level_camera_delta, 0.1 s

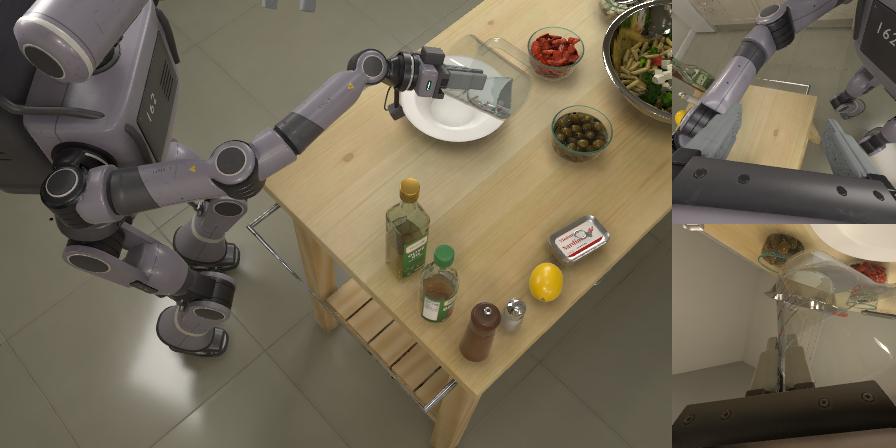R 200 1007 844, 95 29 8, -19 40 90, 10. L -135 894 937, -15 67 -72, -72 43 55, 94. Camera 2116, -5 88 48, 100 6 0

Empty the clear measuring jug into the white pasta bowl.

R500499501500500500490 L500500500
